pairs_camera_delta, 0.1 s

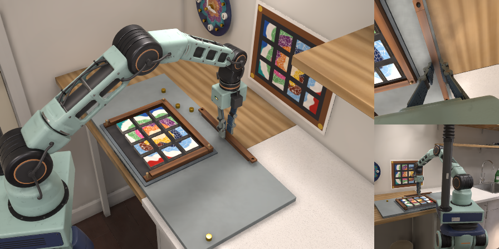R 129 18 1432, 0 76 65, 85 -34 40, 19. Base. Camera 1000, 0 -76 -65

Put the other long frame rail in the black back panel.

position x=-2 y=-16 z=-15 rotation rx=+0.1 ry=+0.1 rz=-0.1 grip=-10 | base forward=+0 left=+0 turn_left=+0.0
